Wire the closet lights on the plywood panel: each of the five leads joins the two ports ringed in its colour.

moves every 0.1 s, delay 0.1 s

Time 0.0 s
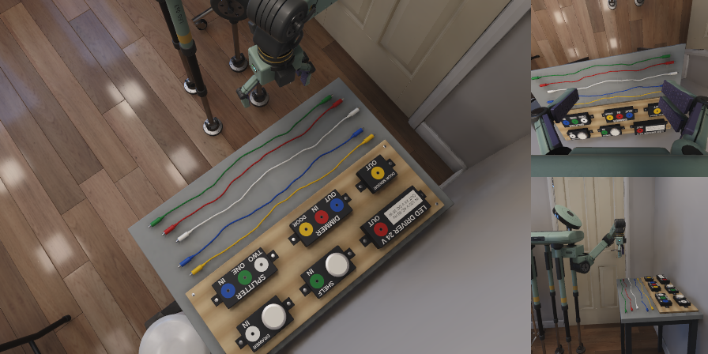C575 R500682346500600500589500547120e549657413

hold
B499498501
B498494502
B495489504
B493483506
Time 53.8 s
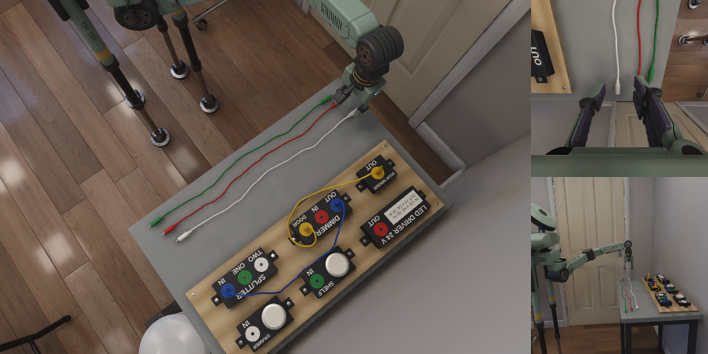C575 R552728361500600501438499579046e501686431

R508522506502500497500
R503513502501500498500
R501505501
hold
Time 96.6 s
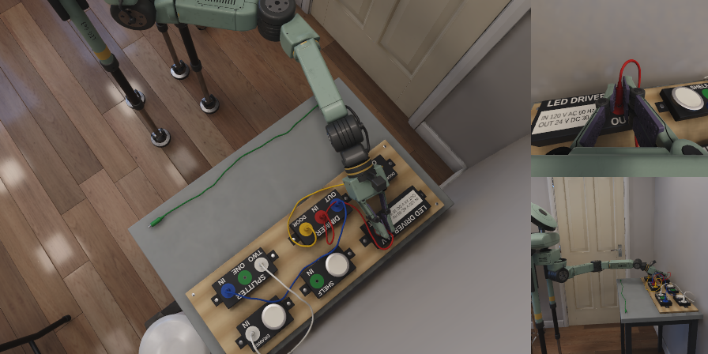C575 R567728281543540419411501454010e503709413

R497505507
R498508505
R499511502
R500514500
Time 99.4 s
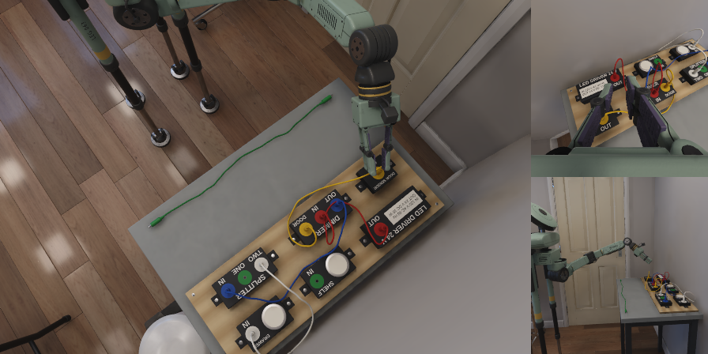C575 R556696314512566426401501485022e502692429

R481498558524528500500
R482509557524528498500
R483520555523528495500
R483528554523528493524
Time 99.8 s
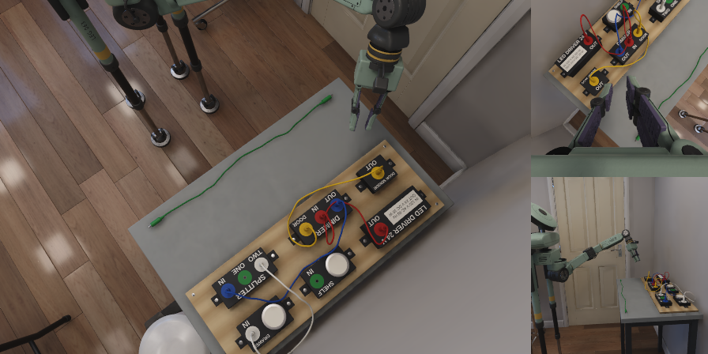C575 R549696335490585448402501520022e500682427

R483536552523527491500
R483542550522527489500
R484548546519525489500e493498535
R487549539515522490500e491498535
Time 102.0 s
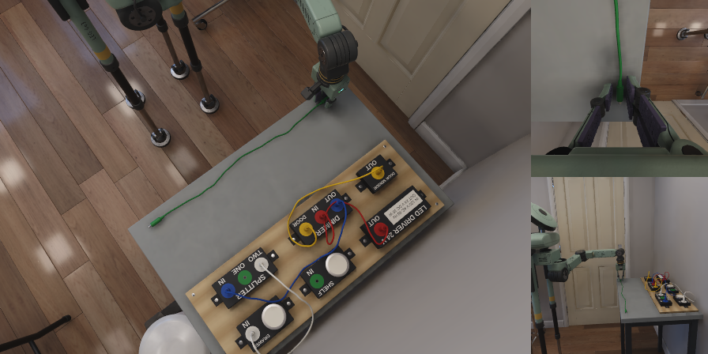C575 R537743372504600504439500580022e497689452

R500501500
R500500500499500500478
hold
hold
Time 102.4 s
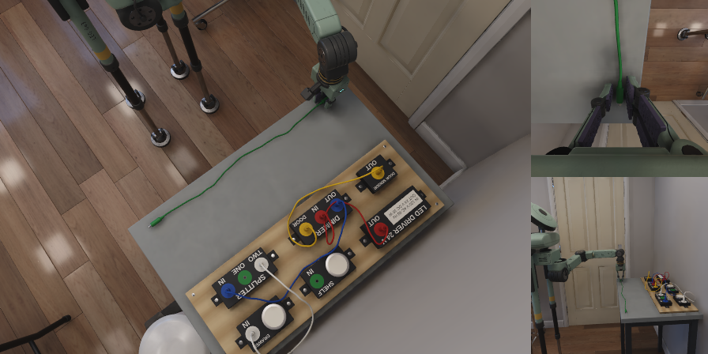C575 R537744372504600503439500579020e497690452

hold
hold
hold
hold
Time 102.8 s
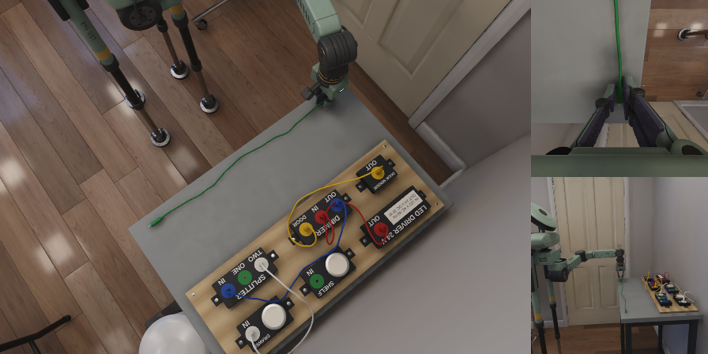C575 R537744372504600503439500580011e497690452

hold
R500489499
R499477498499500501500
R499462493497500504500
R500452487495499508500
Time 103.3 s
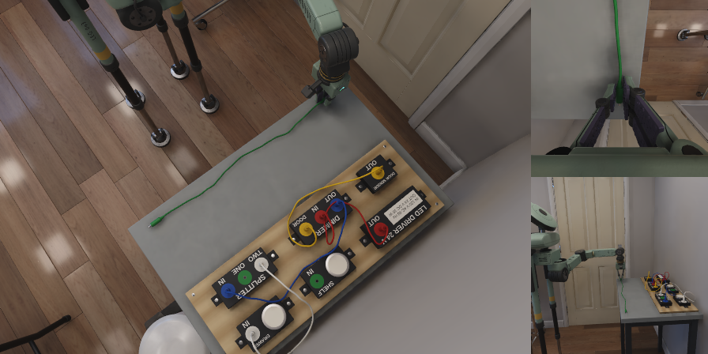C575 R537739372503600502439500579010e497688452

R500445476492498511500
R498444464490495513500
R497446452487489514500
R497455445486483514500
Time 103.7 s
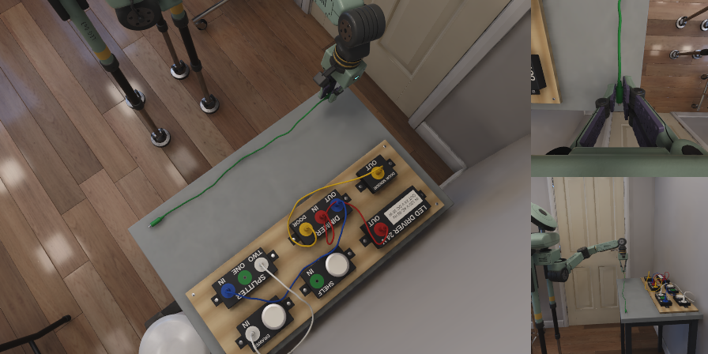C575 R537717362489599491436500577010e498682441

R497464441484478514500
R496469436481475513500
R495476434479473512500
R495482434479473510500
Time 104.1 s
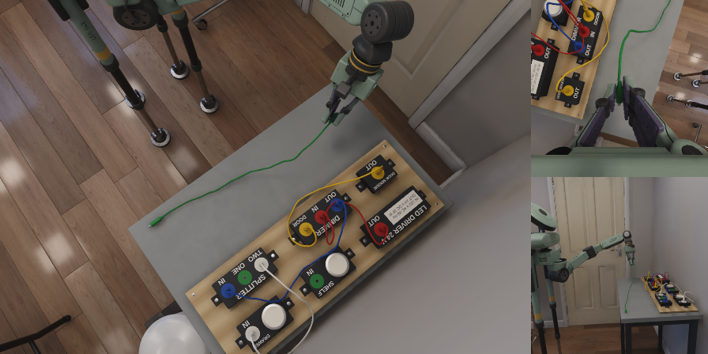C575 R535700337476590463417500555010e499680426

R495488433478472508500
R494493432478470505500
R494497433478470502500
R493502432479470500500
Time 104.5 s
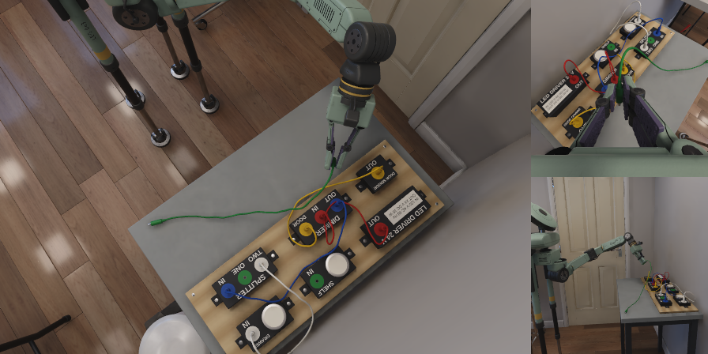C575 R533694309488572431402500518010e501685425

R493506439482474499500
R492510447485478498500
R493513452487479497500e494482475
R493518453491480497500e495493464
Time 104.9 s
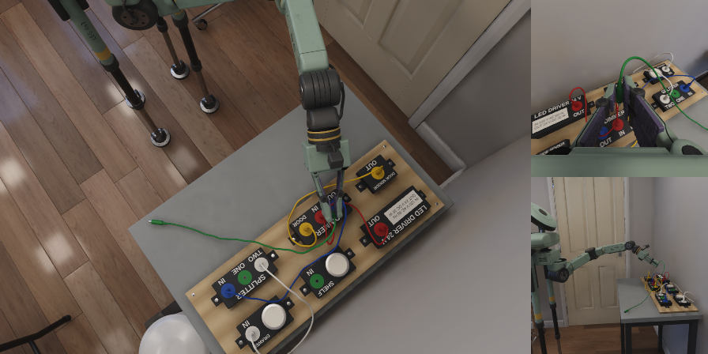C575 R530696283518552416402500479010e500681421

R493523451493481497500e496506451
R495531451495480497500
R496541453497480498500
R497547462499482499500e487523443
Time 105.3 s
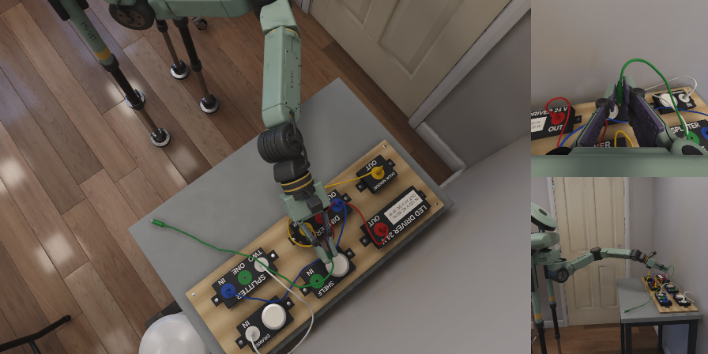C575 R528705263543542420412500452010e498682402

R498546475500485499500e487519457
R499538486500490499500
R500530494500494500500
R501520498500497500500
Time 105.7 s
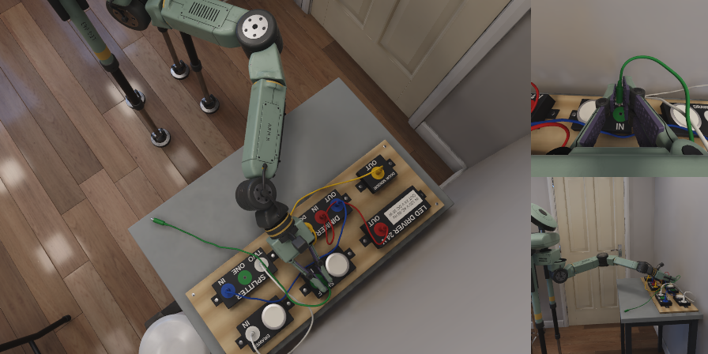C575 R527723251560541431425501434010e493692383

R500509499
hold
R500501500
hold
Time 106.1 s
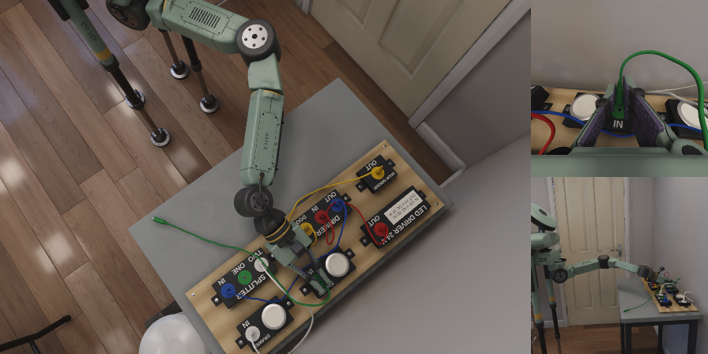C575 R527728250562541433426501432010e492695381

hold
hold
R499503501
R498506501
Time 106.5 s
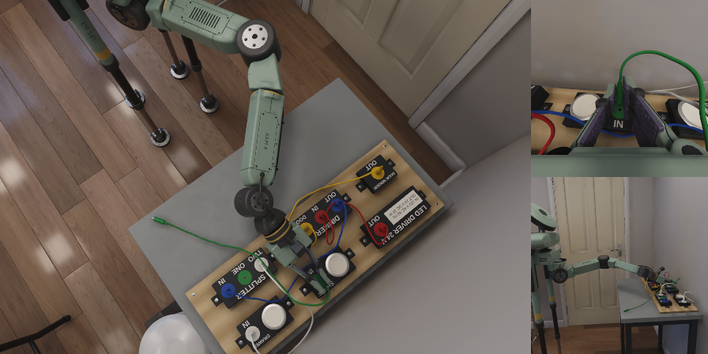C575 R527728250562541433426501432010e492695381

R499508501
R500507500
R500506500
R499505500
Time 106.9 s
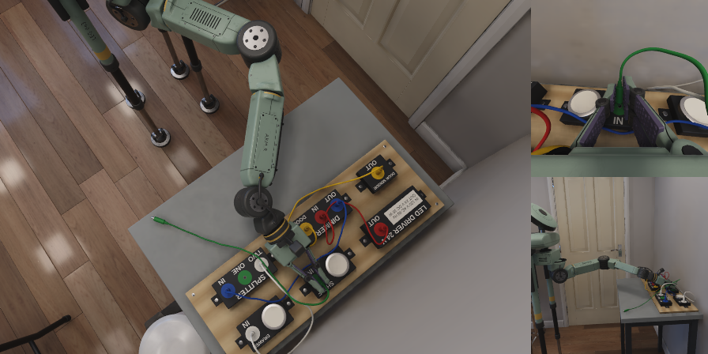C575 R527731250562541433426501432010e493697381

R498504503
R496503505500500501500
R495503506
R494504506
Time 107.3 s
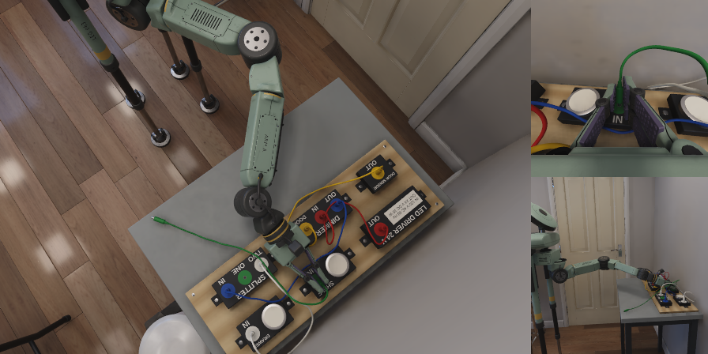C575 R527732250562539432426500433011e493698382

R497508504
R499511501
R500513500
R500514500
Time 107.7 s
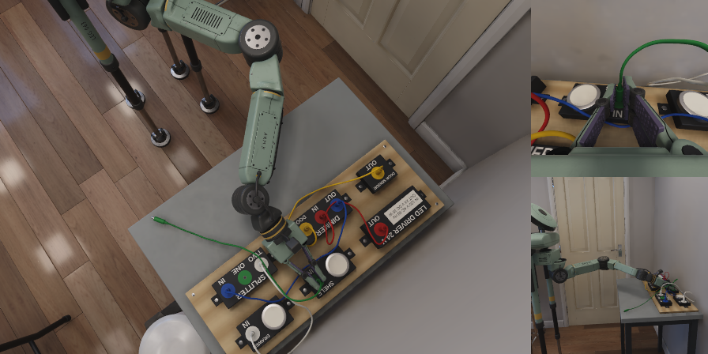C575 R525733252562540432426500433011e494698383

R500513500e499500497
R500512500e499499498
R500506500
R500500501
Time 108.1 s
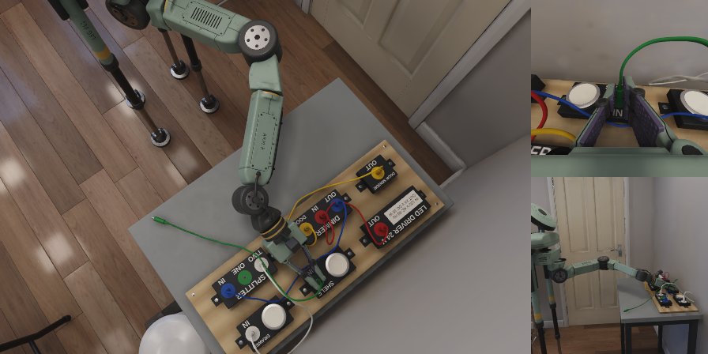C575 R525734252562539432426500432010e494698383

R499498501
hold
hold
R499499501500500500511
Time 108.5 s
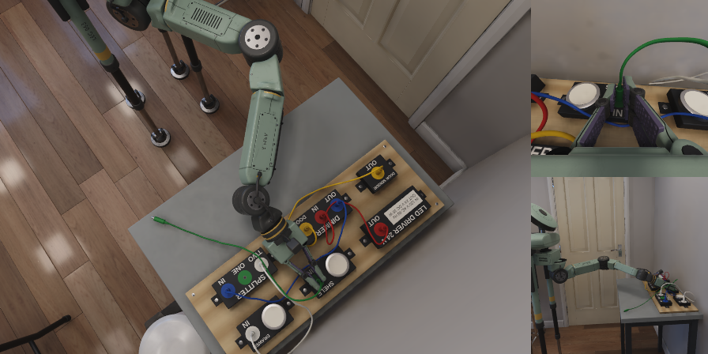C575 R525734252562541433426500433010e493697383

hold
R499500501
hold
hold
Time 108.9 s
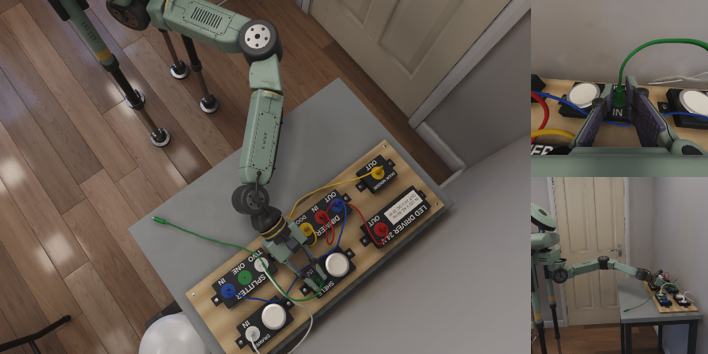C575 R525733252561541432426500433021e494697383

R499499501
R494493506
R488484512
R483471517500499499500
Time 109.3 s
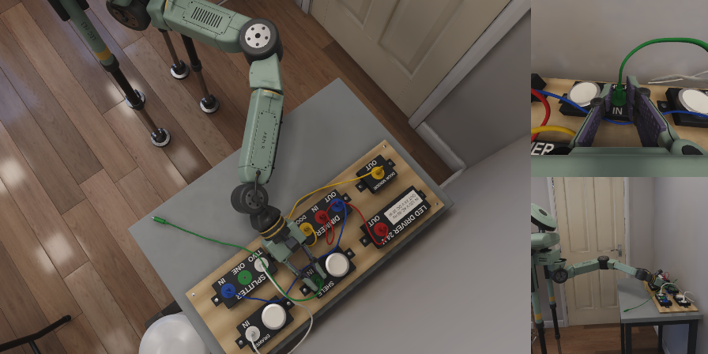C575 R524733253562541433426500432022e494697384

R477459518500498499500e500470513
R469450518501495500500e494463506
R460445519501491500500e488460498
R451450519500487500500
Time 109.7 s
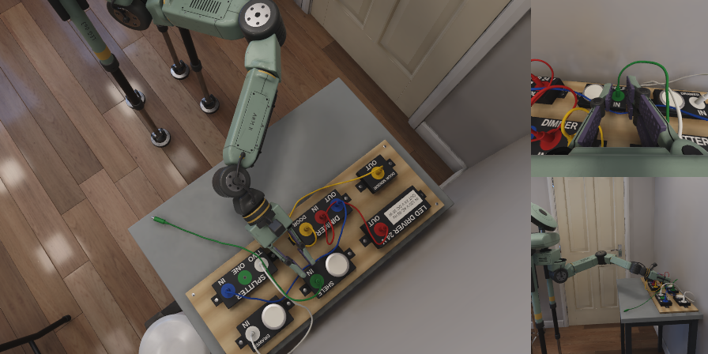C575 R515717261564540435429500430022e494686389

R443458519501485501500e481477478
R436470518505485506500e479488468
R434482518509484513500e474491462
R433495518511484520500e470492460
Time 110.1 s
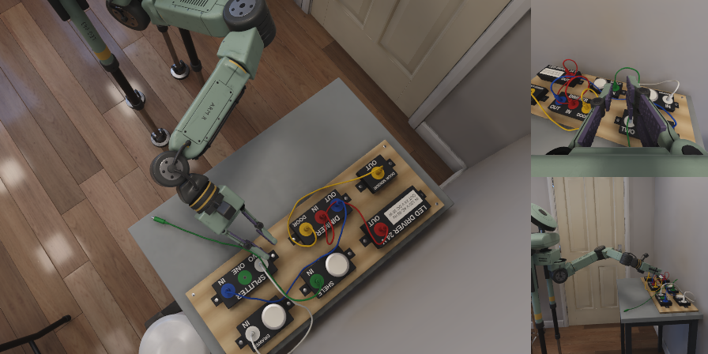C575 R492699269574544449443500418022e487675381

R431505519513485526500e469492464
R435515518514487529500
R438523517514490531524e482506476
R441533516514494533500e491507486
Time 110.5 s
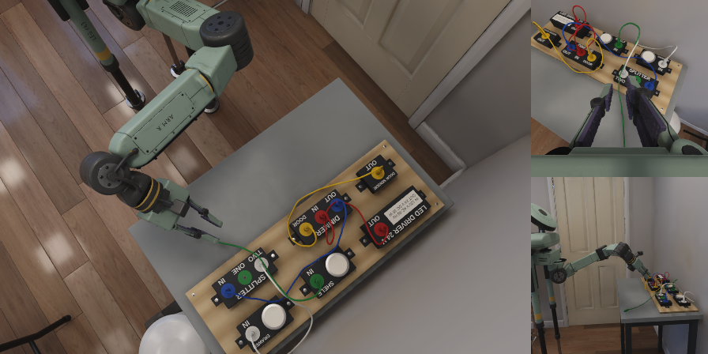C575 R464700277561575474461499408022e475673367

R445538516513498533500e499508494
R450544515511499531500e505518496
R456547512510499528500e509524499
R468544509508499522500e509521500
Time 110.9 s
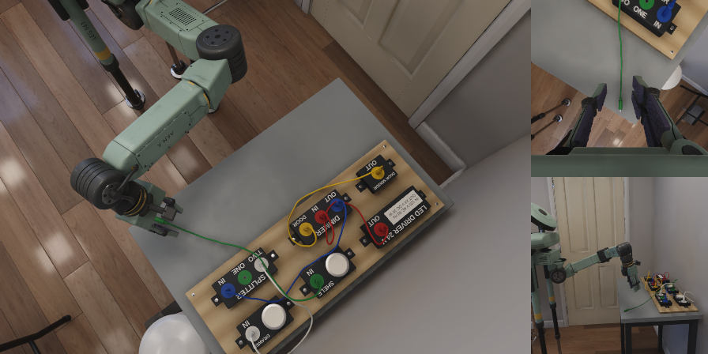C575 R441716284522597492466500406045e474678363

R478539506506500517500e508520500
R486532504504500512500e507520500
R493523502502500506500e505517500
R497512501
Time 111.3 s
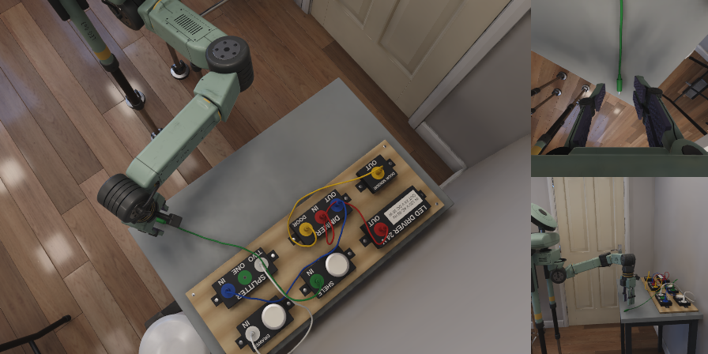C575 R431733287497600502466501406046e477686363

R499505500500500501500
hold
hold
hold
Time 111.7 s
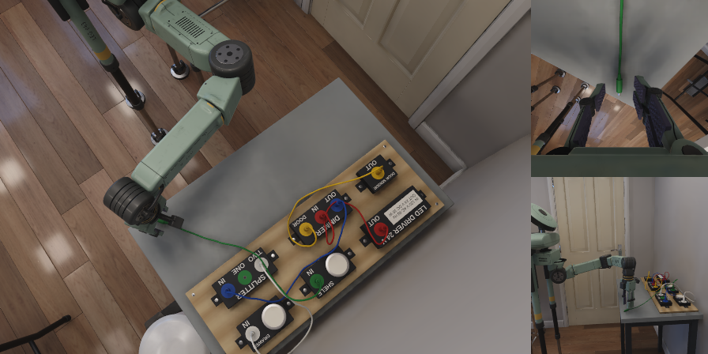C575 R430736287495600502466501406046e478689363

R501505500500500500476
R502510500499500500500
R502513500
R501513500
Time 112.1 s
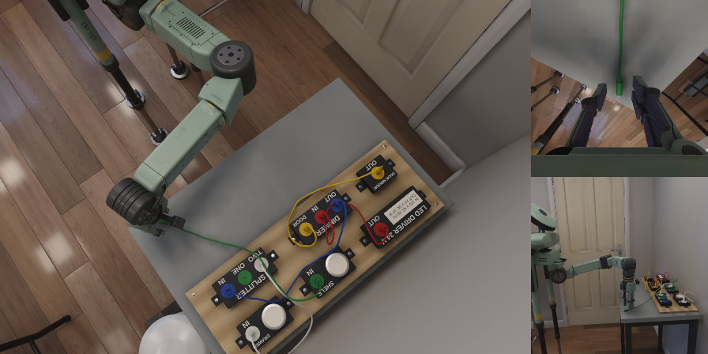C575 R430739287495600502466500406038e479690363

R500512500
R500510500
R500507500
R499504500
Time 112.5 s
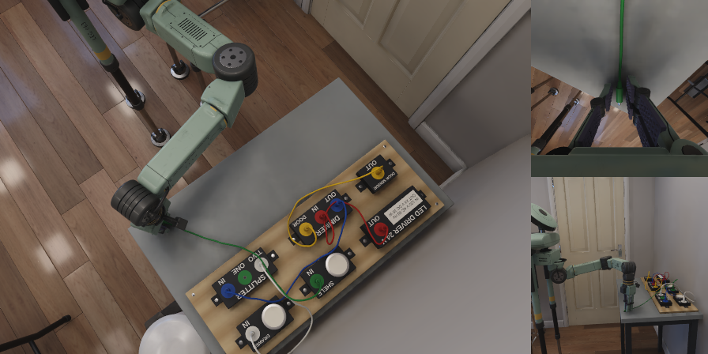C575 R430743287495600501466500406022e479692363

hold
hold
R500500500500501500478
hold
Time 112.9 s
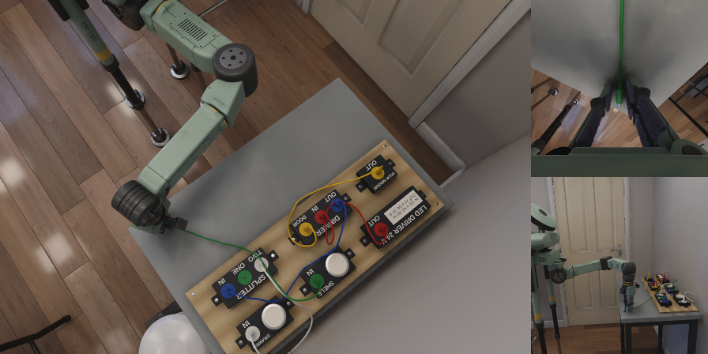C575 R430744287495600501466500406022e480693363

hold
hold
hold
hold
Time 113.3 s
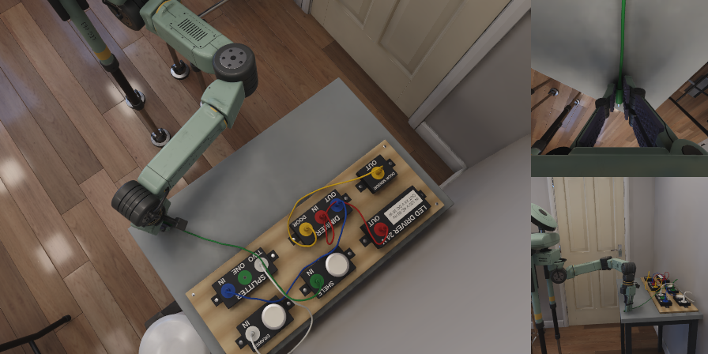C575 R430744287495600501465500406011e479693363

hold
hold
R501489499
R502477498500501498500
R506463496498503493500
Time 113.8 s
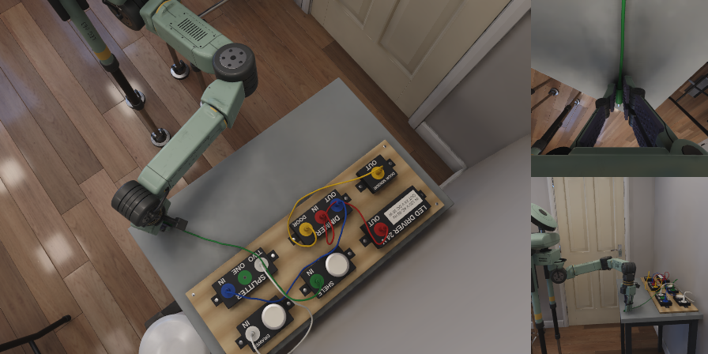C575 R430743287495600501465500406010e479692363

R511452493495505488500
R520443487492507483500
R528442482491508479500
R536445477488510476500
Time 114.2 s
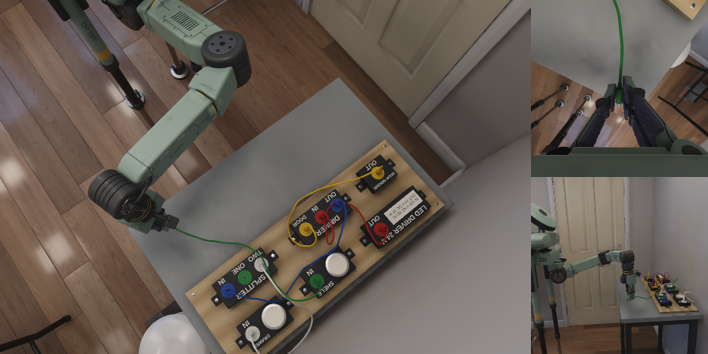C575 R435724284511599495459500409010e475679363

R541453475486511475500
R549462470485512474500e503490510
R554476467484512475500e514511507
R557497465482511476500e524523511
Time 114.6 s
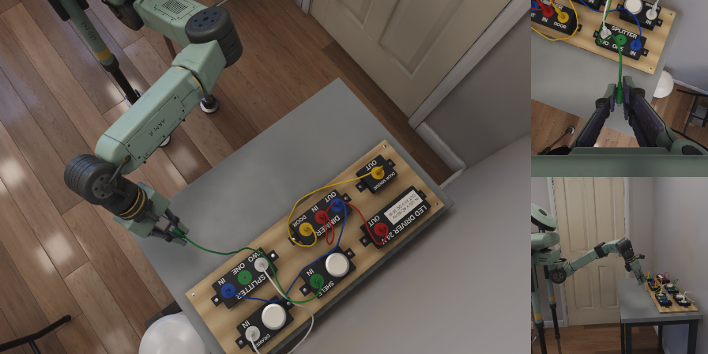C575 R452702273542587473445500417010e471667366

R556514465481511477500e527525515
R547532469482510480500
R537544475485509483500
R526548482488508487500e516526509
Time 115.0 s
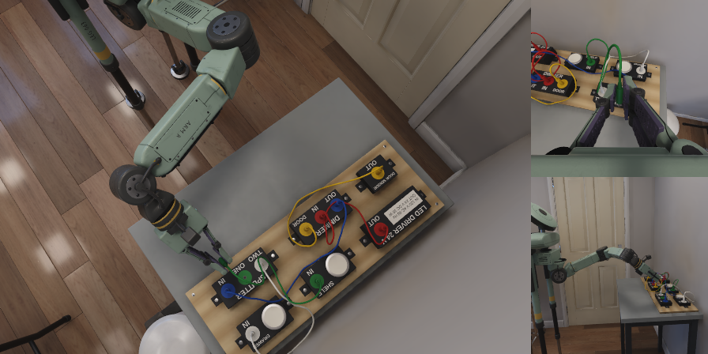C575 R475706259560560447433500426010e481677371

R516544488490506492500e511520506
R508534493494504496500
R505526496497503498500
R502515498499501499500
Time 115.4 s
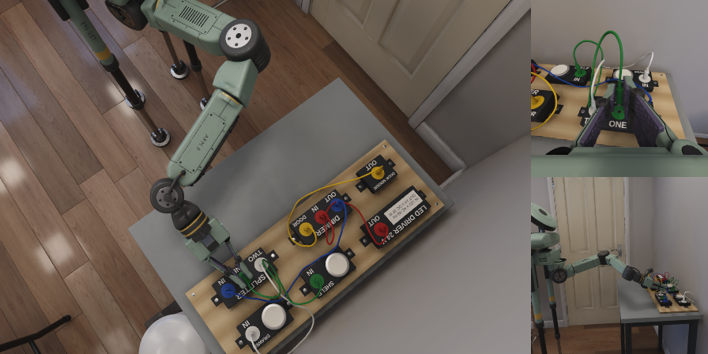C575 R483721253562543435428500431010e485685373

R501507499
R499502500500500500500
R500501500
R500500500
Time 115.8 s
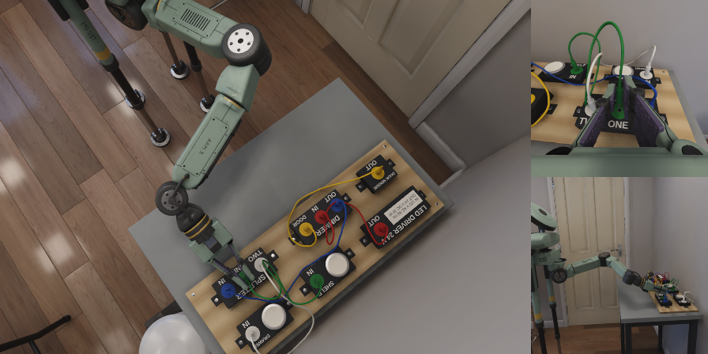C575 R484727252562541433427500432010e486688373

hold
hold
R499504500
R499508500
R499509500
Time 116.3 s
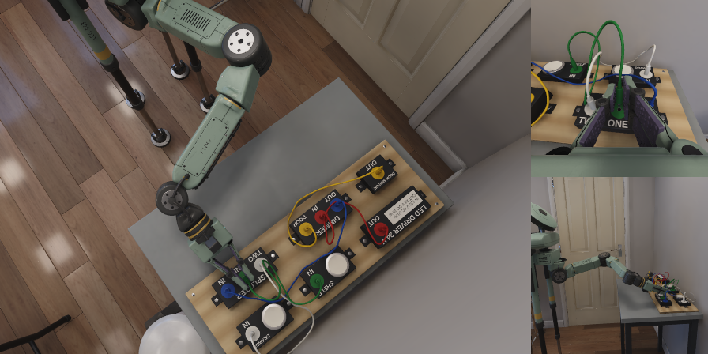C575 R483728252562541433426500432010e486688373

R500508500
R500506500
R500505501
R498503502
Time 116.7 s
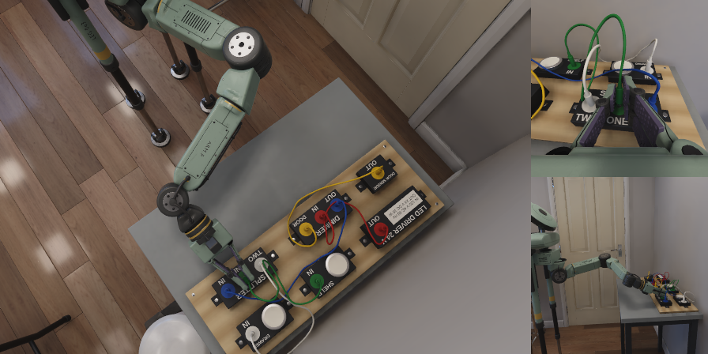C575 R483731252562541433426500432010e486690372

R496503504
R495504506
R495505506
R497508503
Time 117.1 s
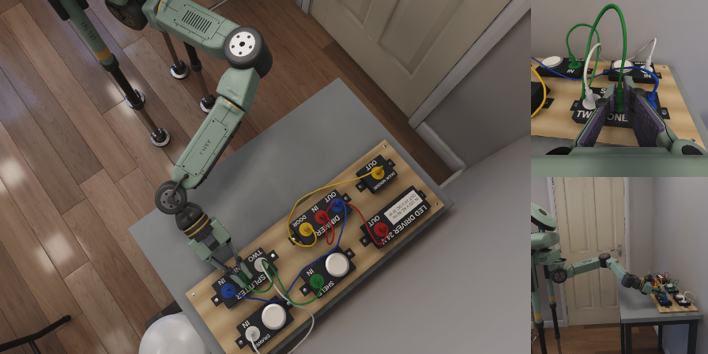C575 R482731253562540432426500432011e487690373

R499511501
R499513500
R500514500
R500513500
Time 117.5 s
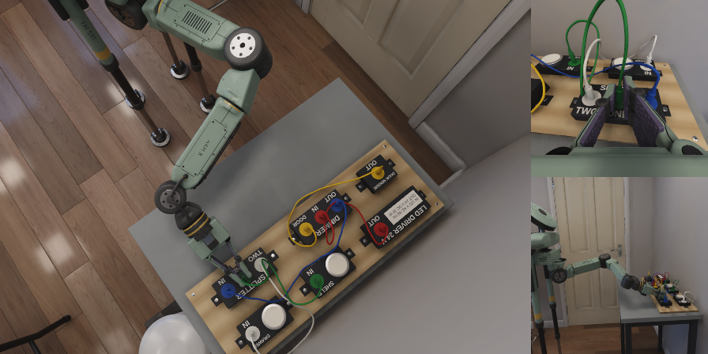C575 R482732254562539432427500432010e487691373

R500512500
R499506500
R499500501e499493501
R499498501
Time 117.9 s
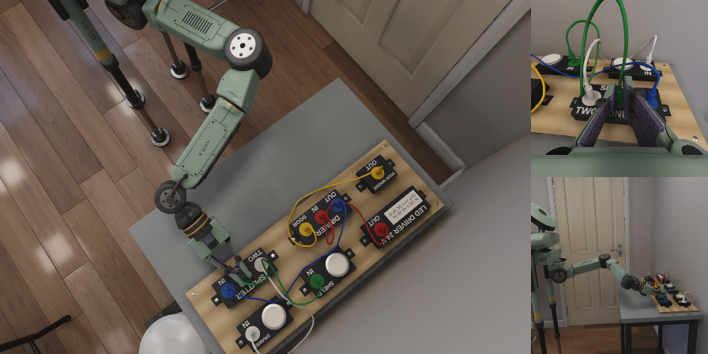C575 R482732254562539432427500432010e487692373

hold
hold
R499499501500500500511
R499500501
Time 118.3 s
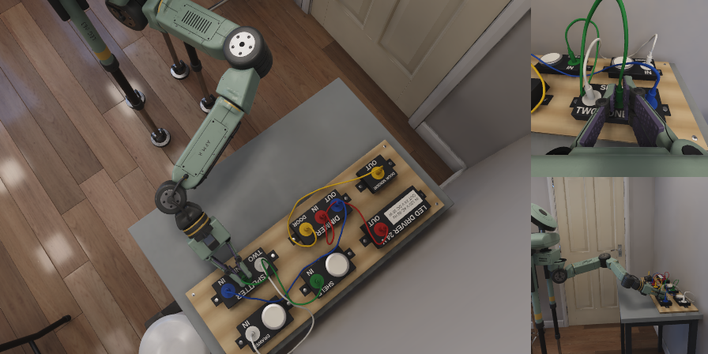C575 R482732254562541433426500432010e486690373

hold
hold
hold
R499499501
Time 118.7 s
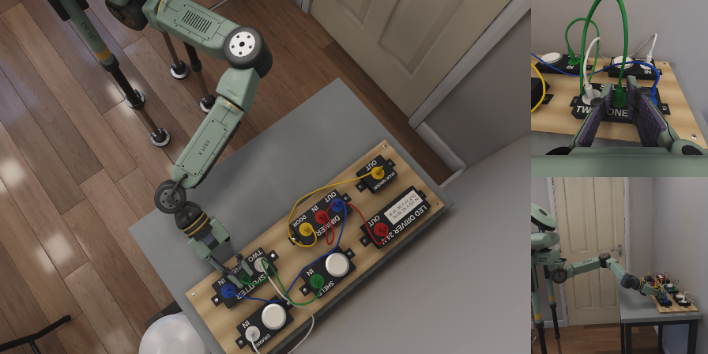C575 R482732254562541433426500432022e487690373

R494494506
R488488513
R481479520
R477471526
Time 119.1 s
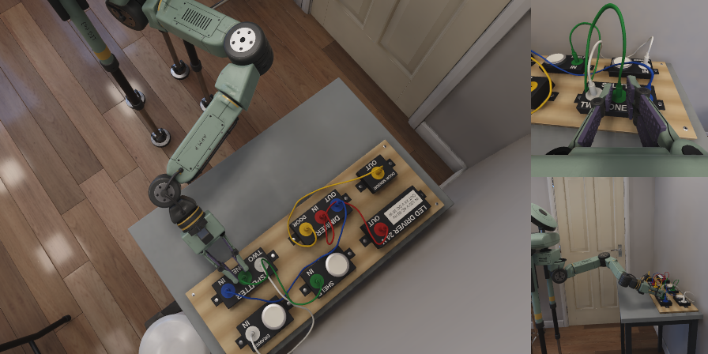C575 R478729258562541433426500432022e487688374

R474462528e499473512
R475457527500500500538e497471512
R479459522e496474510
R483465518e498487506
